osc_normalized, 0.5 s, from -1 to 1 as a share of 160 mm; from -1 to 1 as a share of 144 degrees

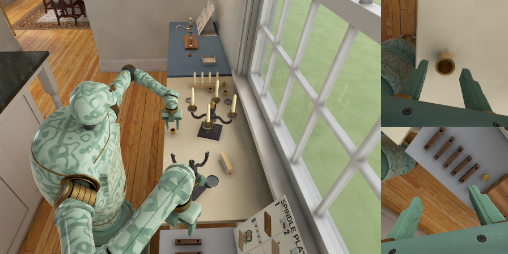R 414 -342 338, 0 0 -100, 83 -56 0, 69. L 382 381 59, -1 0 -100, 100 -9 -1, 47. Base. Camera 426 -672 1023, 4 74 -68, 100 -5 0

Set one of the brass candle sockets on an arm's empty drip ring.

[0.000, 0.000, 0.000, 0.000, 0.000, 0.000, -0.25, 0.000, -0.002, -0.160, 0.000, 0.000, 0.000, 0.14, 0.000, 0.000, 0.000]
